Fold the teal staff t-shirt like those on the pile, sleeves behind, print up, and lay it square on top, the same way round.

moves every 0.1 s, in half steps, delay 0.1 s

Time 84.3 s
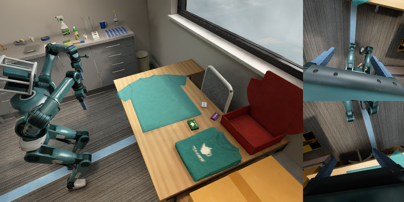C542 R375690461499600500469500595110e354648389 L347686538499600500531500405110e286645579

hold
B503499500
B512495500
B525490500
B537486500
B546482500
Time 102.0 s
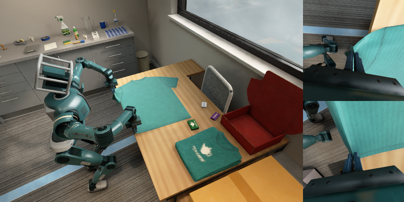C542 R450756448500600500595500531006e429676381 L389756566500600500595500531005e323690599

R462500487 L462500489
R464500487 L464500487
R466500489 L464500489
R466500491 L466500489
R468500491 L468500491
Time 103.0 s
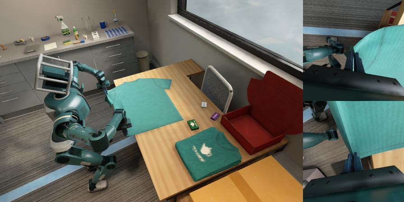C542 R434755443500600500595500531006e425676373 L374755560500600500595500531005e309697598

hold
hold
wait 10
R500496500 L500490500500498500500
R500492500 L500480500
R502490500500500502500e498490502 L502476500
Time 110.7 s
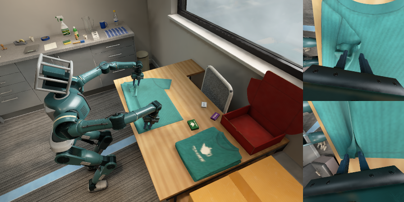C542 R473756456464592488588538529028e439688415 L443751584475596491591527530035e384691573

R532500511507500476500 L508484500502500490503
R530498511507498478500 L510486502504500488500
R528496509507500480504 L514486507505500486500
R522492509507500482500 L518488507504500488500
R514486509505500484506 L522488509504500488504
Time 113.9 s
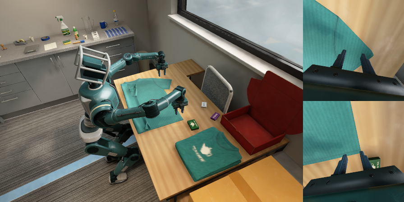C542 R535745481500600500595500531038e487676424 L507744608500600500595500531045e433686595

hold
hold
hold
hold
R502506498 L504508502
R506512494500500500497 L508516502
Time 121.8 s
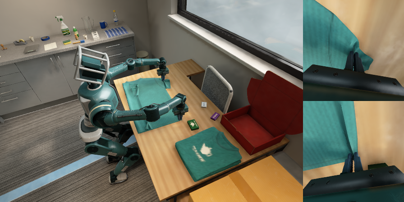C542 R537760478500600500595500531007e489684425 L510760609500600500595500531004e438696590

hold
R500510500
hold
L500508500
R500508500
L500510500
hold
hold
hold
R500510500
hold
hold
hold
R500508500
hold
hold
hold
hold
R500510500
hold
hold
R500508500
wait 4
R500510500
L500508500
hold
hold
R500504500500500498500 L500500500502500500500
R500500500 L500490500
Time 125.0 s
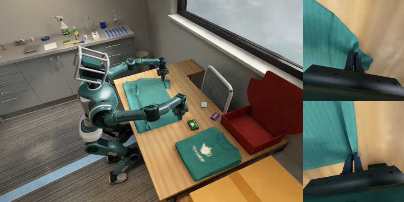C542 R537760478500600500595500531007e489684425 L510760609500600500595500531004e438696590

R500496498502500496500 L498480500502500498500
R498490498504500494500 L496474500502500496500
R496486498502500492500 L494470498500500496500
R496484500502500492500 L492470498500500496500
R494484498502498492500 L490470496500500496500
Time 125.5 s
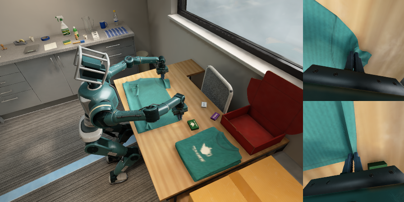C542 R537758478505600502595495531006e488682421 L509755609502600502595497531004e434692594

R492484498502500490500 L486466495502500496500
R490484498504500490500 L482466493502500496500
R488482496504500490500 L478466493500500494500
R486482495502500490500 L474466491500500494500
R484482495502500490500 L470466491502500496500
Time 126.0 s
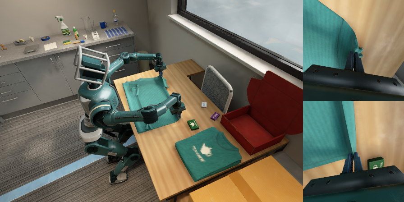C542 R534753477514599505594485531006e486678415 L504746607507600503595493531004e426685601

R480484493504500490500 L466468489502500496500
R478484493504500490500 L460468487500498494500
R478484493504500488500 L456470486500498494500
R476486493504500488500 L454474486502500494500
R474488491504500488500 L453478484502500496500
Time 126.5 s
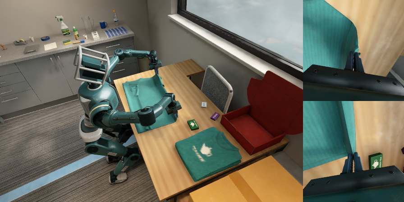C542 R529748476524597508592474530006e482674407 L494737604512599504594487531004e413680608

R470490491502500490500 L449480484502500496500e445490520
R470492491504500488500e487506466 L447486482502500494500e441492518
R470494491504500488500e487512464 L445490482502500494500
R470498489504500488500e485504469 L445494482500500494500
R470496491504500488500 L445500482500500496500
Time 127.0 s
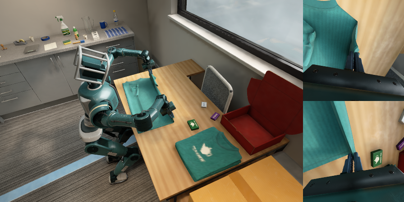C542 R521746473535593512588463529006e478673398 L480732599518598507593481531004e397678614

R470500491502500488500 L445506482502500496500
R472504491502500488500 L449510482502500494500
R472506491504500488500e491520474 L451514484502500494500
R474508491504500488500e493530472 L452516486502500494500
R476510491504500488500 L456522486502500496500
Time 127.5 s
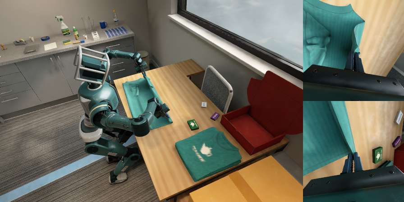C542 R513746470546587515583451527006e475675391 L465734594524597508592475530004e382683618

R478510493502500490500 L458526486500500496500
R480512493502500490500 L462528489500500496500
R482514493504500490500 L468528491502500494500
R484516493502500490490 L474530491
R486516495502500490500 L476530493502500496500
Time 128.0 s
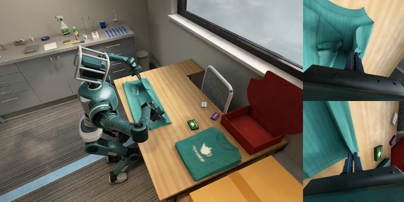C542 R507749468555581519577442525006e473681387 L454741591528595510591470530004e371689619

R490514498504500490500 L480532495502500496500
R492514498502500492500e500524492 L482532495502500496500
R494514498502500492500e500530492 L486530495502500496500
R494514498502500492500 L490528498500500496500
R496512498502500492500 L494526500500500496500
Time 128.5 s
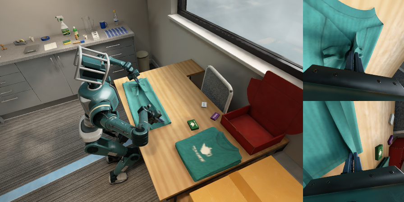C542 R504753467562576520572435524005e473687385 L448749589532594511589466529004e365694618

R496512500502500492500 L496526500502500496500
R498512500502500494500 L496524498502500496500
R498510500502500496500 L498520498
R500506500 L500512500500500498500
R500502500500500498500
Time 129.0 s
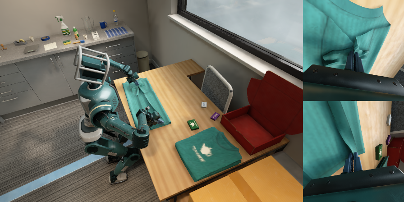C542 R503757467566571522568430522005e474690385 L447756588535593512588463529004e363696618

hold
hold
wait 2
R500498500500500500510 L500498500500500500510
R500494498500500500521 L500496500500500500524
R498492498500500502500 L498496500
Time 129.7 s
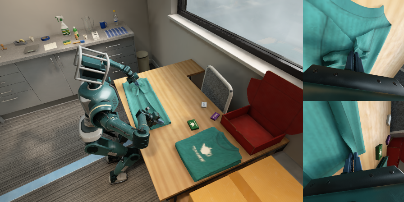C542 R503757467567571522567430522009e474691385 L447756588535593512588463529004e362696618

R496492500500500504513 L498496500500500500519
R492492498498500508500 L498494500
R490490496496500512500 L496490498
R488484496493500516500 L494484498
R484478495493500520500 L494476498500502502500
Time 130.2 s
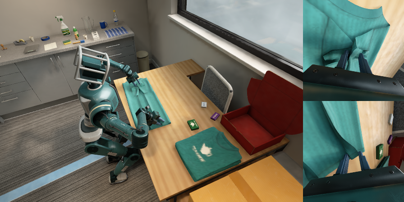C542 R502754466563575521571434523030e473688384 L447754588535593512588463529032e361697618

R482466499495504522500 L504466492500508508500
R482458501497506522504 L515460485499514514504
R484456501497506522500 L519458483499518516500
R484458501497506522503 L517460485499518518505e552462502
R482460501497506520500 L515464487499518518500e546456500
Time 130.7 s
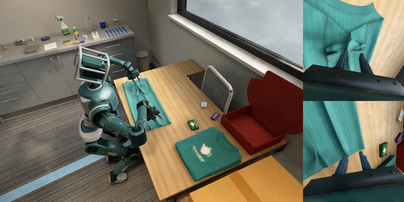C542 R497745466547587516584451523034e471681384 L448745586528596509593471520036e368692619

R484464501495508520500 L515466487499518516500e542464498
R486466501495508522500 L513468486499518516500
R488470502495506522504e502478512 L511472486497518518504
R490472502495506520500e502476512 L508474488495518516500
R490476500495508520503 L508476490495518516500
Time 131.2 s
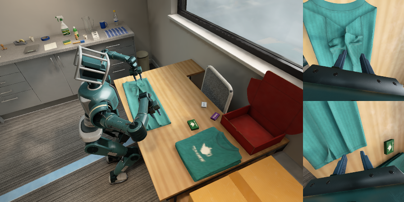C542 R492735466529595510593469519041e471675387 L452736582513599504599487503042e380683618

R490478502495508522500 L506480492497520516500
R492480502495508520500 L506484492497518516500
R496488500498504512500 L502490496498510510500
L500496498498504502503
hold
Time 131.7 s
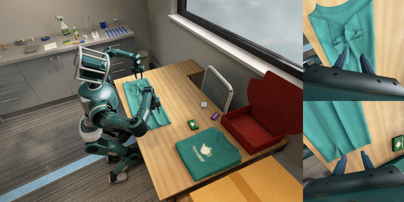C542 R490729467513599505598486514044e472671390 L453731580500600500599500488042e388678616

hold
hold
hold
B499498500
B497493500
B494486500
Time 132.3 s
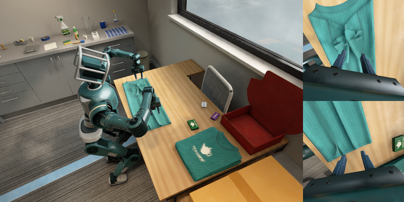C542 R490729466513599504598487514044e472671389 L453731579500600500599500488045e387678616

B491480500
B489474499
B488470499
R500500500 B488468500
B488468500
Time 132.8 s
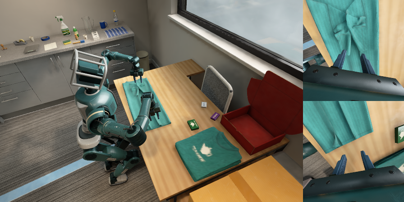C542 R489729451513599505598487514044e471671376 L452731565500600500599500487045e387678603

B488469500
B489472499
B490477499
B493483500
B496490500
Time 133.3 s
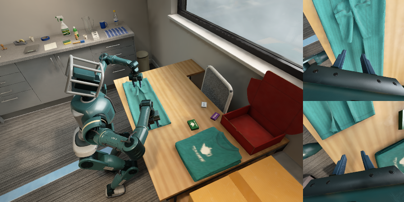C542 R488729435513599505598487514044e469671359 L451731548500600500599500487045e386678586

hold
hold
R492500506500506500500 L517500485500506500500 B500500500
R486500509500514502500 L535500465500512500500
R484500511502518502500 L544500456500514500500
